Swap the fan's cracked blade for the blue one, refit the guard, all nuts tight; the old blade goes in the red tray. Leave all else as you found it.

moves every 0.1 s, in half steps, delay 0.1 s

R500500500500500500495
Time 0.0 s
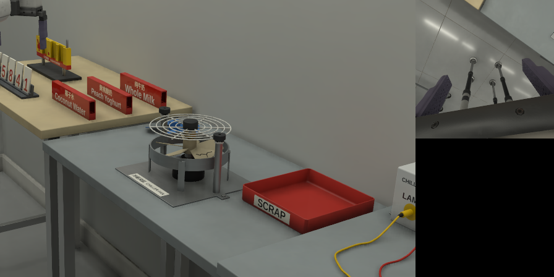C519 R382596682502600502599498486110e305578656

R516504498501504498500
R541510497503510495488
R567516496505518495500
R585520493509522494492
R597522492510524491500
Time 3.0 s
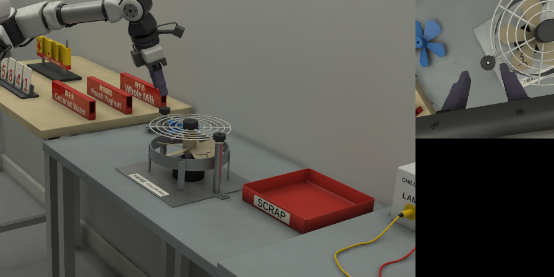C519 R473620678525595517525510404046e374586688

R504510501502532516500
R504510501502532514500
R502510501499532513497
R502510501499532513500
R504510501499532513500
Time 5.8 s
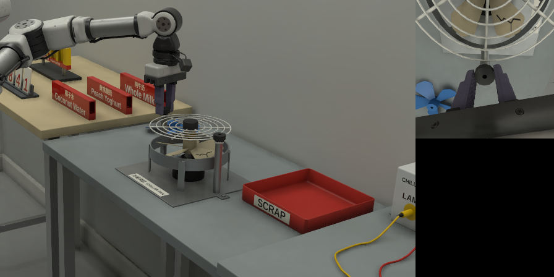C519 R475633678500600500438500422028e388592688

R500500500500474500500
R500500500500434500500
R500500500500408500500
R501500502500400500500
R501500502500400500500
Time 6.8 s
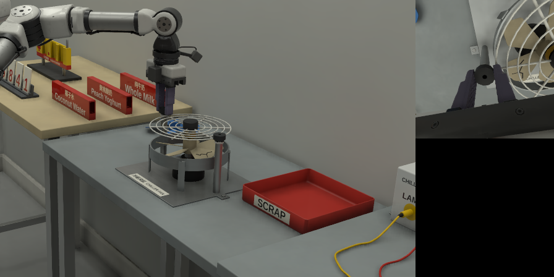C519 R475633678500600500577500436027e387583685

R501498502500400500500
R499500502500400500500e499504502
R499500502500400500500e499508504
R499498502500400500500
R499500502500398500500e498502501
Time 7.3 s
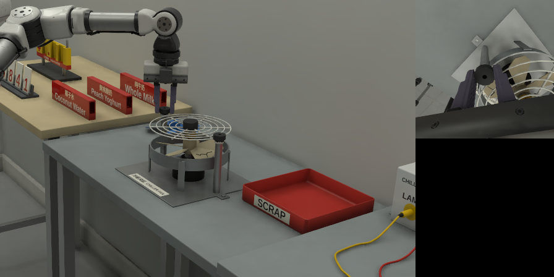C519 R475633678500600500597500524027e387583685

R499500502500398500500e499508502
R499498502500400500500
R499498502500400500510
R499498502502426499500
R499498502502466499500
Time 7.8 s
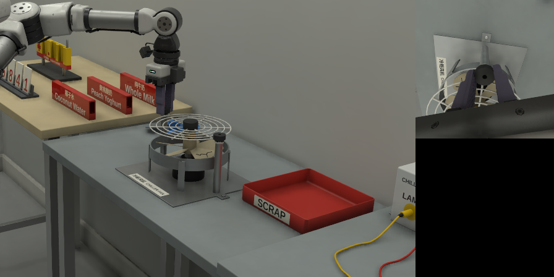C519 R475633678500600500544500590027e386580684

hold
hold
R500500500
hold
hold
R500500500500546500500
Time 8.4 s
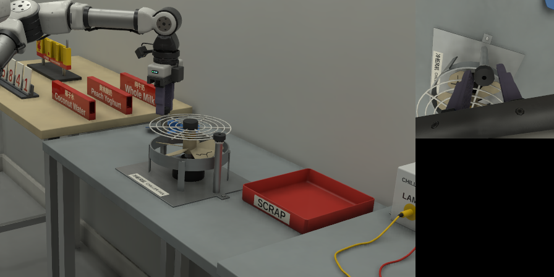C519 R475633678500600500541500591037e386580684

R500500500500592500500
R500500500500608500500
R502500499500608500500e506534513
R500500500500610500500
R500502500500610500500
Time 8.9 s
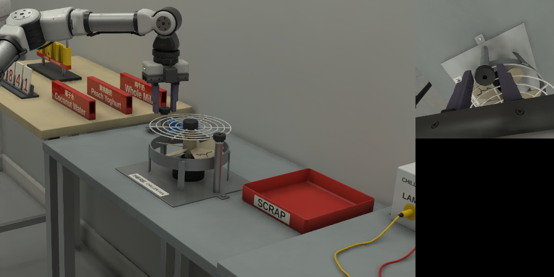C519 R475633679500600500598500520037e387587687

R499502498500610500500
R499500498501610502500
R500500500500610500500
R500500500500608500500
R500500500500608500500
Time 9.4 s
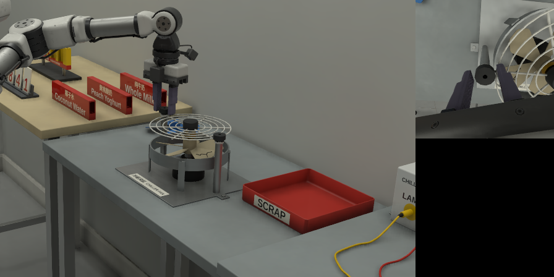C519 R475633678500600500568500426037e388593688

R500500500500610500500e502498499
R501500502500610500500
R500500500500610500500
R500500500500610500500e499492498
R500500500500610500500
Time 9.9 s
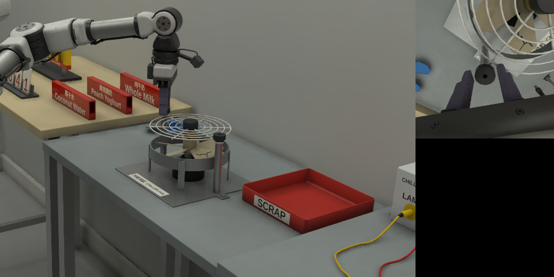C519 R475633678500600500462500408037e388593688

R500498500500608500500
R500502500500608500500e502508501
R500502500500610500500e497486497
R500498500500610500500
R500498500500610500500
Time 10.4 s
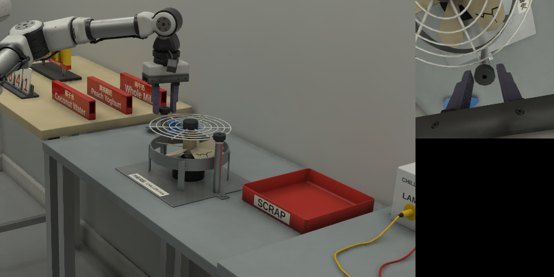C519 R475633678500600500403500475037e388593688

R502502499500610500500e502500499
R502500499500610500500e499486496
R500498500500610500500
R498500501500610500500
R500502500500602500500e498492499
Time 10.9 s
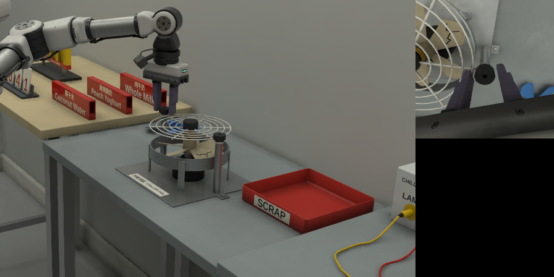C519 R475633678500600500429500570037e389594688

R500500500500564500500
hold
hold
R500500500500500500481
hold
hold
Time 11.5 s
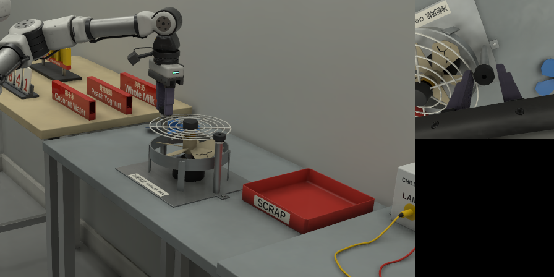C519 R475633678500600500452500588037e388592688

hold
hold
hold
R500500500500492500500
R500500500500454500500
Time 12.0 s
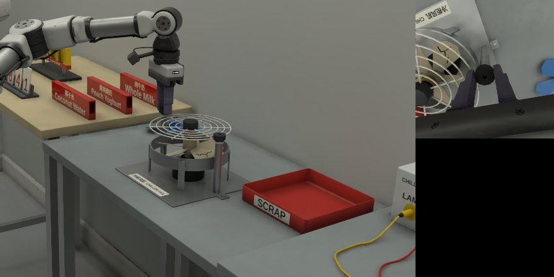C519 R475633678500600500451500587028e388592688

R501500502500412500500
R501500502500394500500
R501500502500390500500
R501500502500390500500e495466489
R501500502500390500500
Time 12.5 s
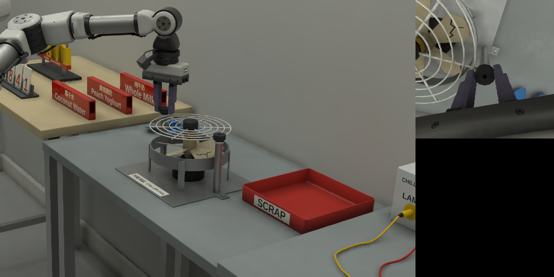C519 R475633678500600500402500521028e387586686

R501500502500390500500e498478492
R501500502500390500500e502500499
R501500502500390500500
R501500502500390500500e500500500
R501500502500390500500e501504502
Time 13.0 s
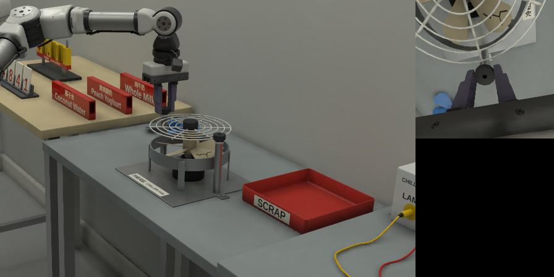C519 R475633678500600500432500427027e387583685

R501500502500392500500
R500500500500390500500e502504501
R501500502500390500500
R501500502500390500500e499498498
R501500502500390500500e501506502
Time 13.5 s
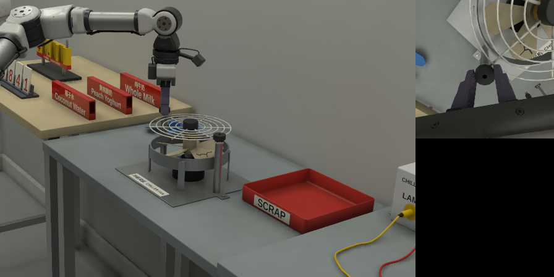C519 R475633678500600500527500404027e387583685

R501500502500390500500
R500500500500390500500e498500501
R500500500500390500500e499506502
R500500500500390500500
R500500500500390500500e498502501
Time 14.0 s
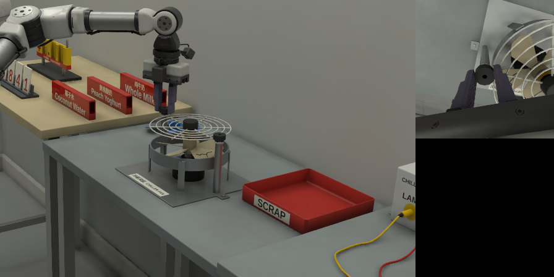C519 R475633678500600500599500484027e387582685

R501500502502390499500e499504502
R501500502502392499500e499496498
R500500500500390500500e500502500
R501500502500390500500
R501500502500398500510
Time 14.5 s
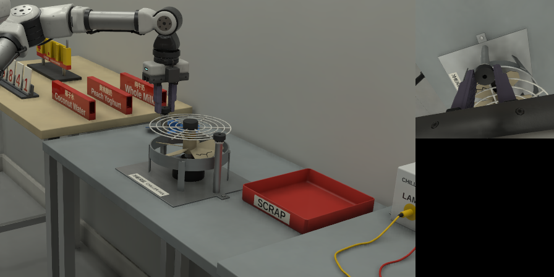C519 R475633678500600500572500569027e387582685

R501500502500436500500
R501500502500476500500e500498500
hold
hold
hold
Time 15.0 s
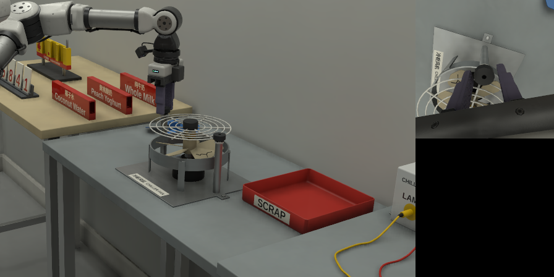C519 R475633678500600500540500591037e386581684

hold
hold
R499500498500546500500
R499500498500592500500
R500500500500608500500
R500500500500608500500
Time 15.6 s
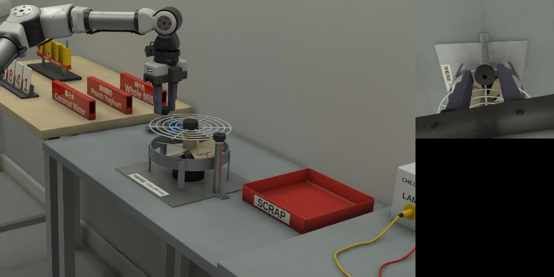C519 R475633678500600500582500558037e387584685

R500500500500608500500
R500502500500608500500
R500502500500608500500e505530509
R500500500500610500500
R500500500500610500500
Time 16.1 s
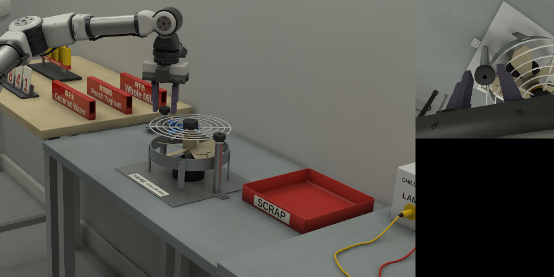C519 R475633678500600500587500451037e388591688

R500500500500608500500
R500500500500608500500e502500499
R500500500500608500500e498494499
R500500500500608500500
R500500500500610500500e502508501
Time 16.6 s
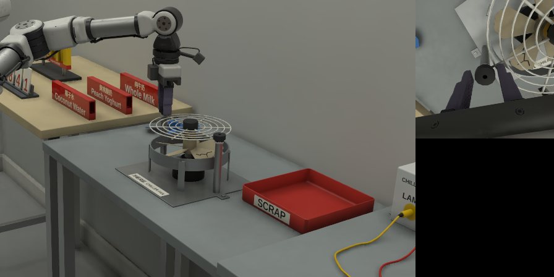C519 R475633678500600500515500401037e389593688

R500500500500610500500e498492499
R500500500500608500500
R500500500500608500500
R500500500498608501500e500500500
R500500500500610500500e497486497
